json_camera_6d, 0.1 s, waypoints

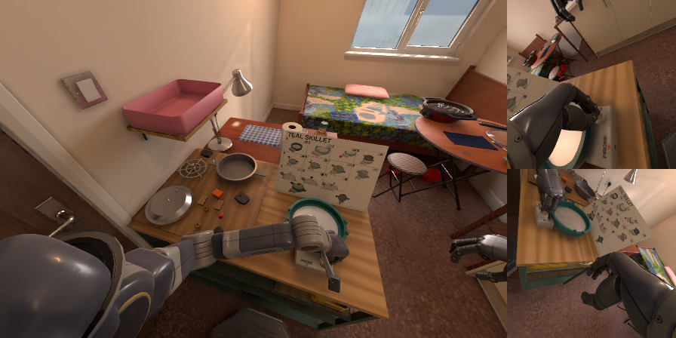R 567 255 443, 0 72 70, -54 -59 60, 34, tips 15 23 124, 24 71 125, 6 72 125, -10 41 66, -21 39 60. L 239 293 547, 1 72 69, -98 14 -14, 0, tips 15 -44 124, 24 -50 125, 7 -51 124, -10 -41 57, -22 -41 51. Base. Camera 675, 0 -72 -69
{"right": {"position": [0.567, 0.255, 0.443], "rotation": [-0.841, 0.378, -0.388, -0.541, -0.586, 0.603], "gripper": 0.034, "thumb": [0.015, 0.023, 0.124], "index": [0.024, 0.071, 0.125], "middle": [0.006, 0.072, 0.125], "ring": [-0.010, 0.041, 0.066], "little": [-0.021, 0.039, 0.060]}, "left": {"position": [0.239, 0.293, 0.547], "rotation": [0.200, 0.678, -0.707, -0.980, 0.143, -0.141], "gripper": 0.000, "thumb": [0.015, -0.044, 0.124], "index": [0.024, -0.050, 0.125], "middle": [0.007, -0.051, 0.124], "ring": [-0.010, -0.041, 0.057], "little": [-0.022, -0.041, 0.051]}, "base": [0.000, 0.000, 0.000]}

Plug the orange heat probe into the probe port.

{"right": {"position": [0.567, 0.255, 0.445], "rotation": [-0.841, 0.375, -0.390, -0.541, -0.580, 0.609], "gripper": 0.034, "thumb": [0.015, 0.022, 0.124], "index": [0.024, 0.071, 0.125], "middle": [0.006, 0.072, 0.125], "ring": [-0.010, 0.040, 0.066], "little": [-0.021, 0.039, 0.060]}, "left": {"position": [0.239, 0.290, 0.545], "rotation": [0.198, 0.675, -0.710, -0.980, 0.140, -0.140], "gripper": 0.000, "thumb": [0.016, -0.053, 0.120], "index": [0.023, -0.047, 0.123], "middle": [0.006, -0.048, 0.123], "ring": [-0.010, -0.041, 0.057], "little": [-0.021, -0.041, 0.052]}, "base": [0.000, 0.000, 0.001]}
